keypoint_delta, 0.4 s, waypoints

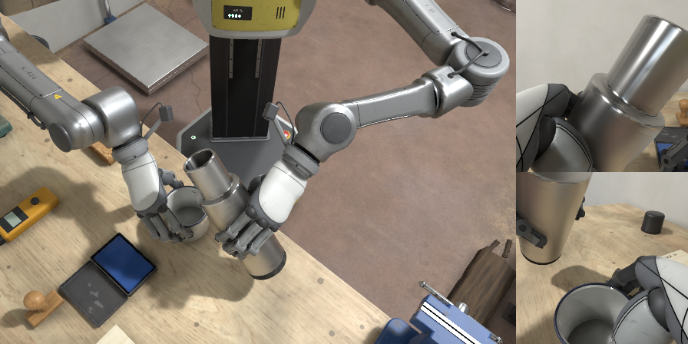R -90 752 380, 50 87 4, 6 0 -100, 75, tips 11 5 134, 25 97 135, 6 96 135, -11 92 131. L 0 664 314, -57 82 -10, 21 26 94, 51, tips 13 -16 133, 25 -82 134, 7 -86 135, -11 -92 131. Camera 806, 6 84 54, 100 -7 0

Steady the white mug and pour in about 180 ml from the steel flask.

R499500502502500482501498514t499512500i499492500m500496500r500500500 L493516506543518456542518488t501455486i498525495m500514497r500508500
